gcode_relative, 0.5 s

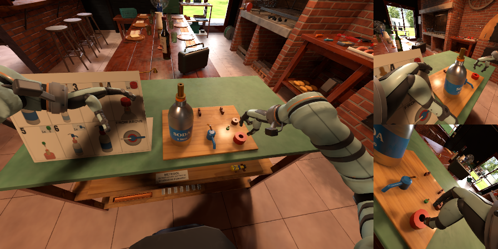R 469 -295 95, 0 5 -100, 98 22 1, 20, tips 13 16 104, 13 62 105, 6 36 62. L 471 114 221, -26 -70 -66, -94 35 0, 81, tips 13 24 95, 17 -102 96, 4 -104 97. Base. Camera 204 -14 465, 64 -12 -76, -14 -99 3

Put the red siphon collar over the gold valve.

T1 G91 G1 X-0.2 Y-2.3 Z-16.5 A-1.7 B0.0 C1.7 S20.7
